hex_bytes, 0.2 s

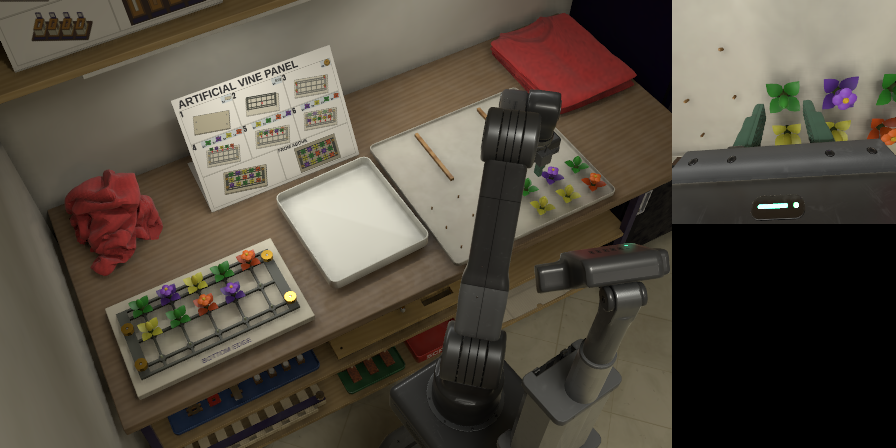R 400 1448 1256, 0 100 0, 89 0 45, 44. Base. Camera 1520, -4 79 61, 100 5 0

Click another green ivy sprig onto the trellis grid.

7FF8018B680080080099A800800800
